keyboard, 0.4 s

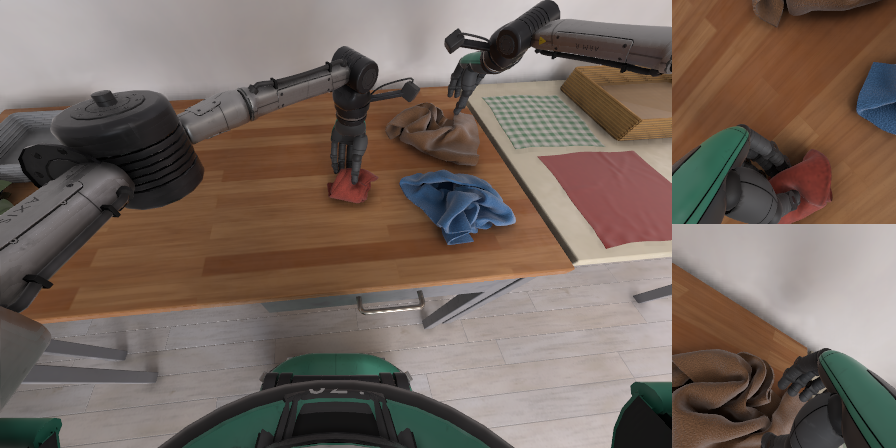R 298 345 592, 1 100 8, 7 -9 99, 50, tips 15 15 125, 21 79 125, 4 79 125, -13 80 122, -28 82 110. L 42 421 404, -3 81 -58, -3 -58 -81, 12, tips 16 -34 125, 21 -60 126, 4 -61 126, -13 -58 122, -28 -59 109. Base. Head 0 49. Camera 1264, 0 84 54, 100 0 0

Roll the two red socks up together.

L> a1 f3 w6 i7 z12 thumb -1 6 -1 index 0 -4 -1 middle 0 -5 -1 ring 0 -3 0 little 0 -6 0
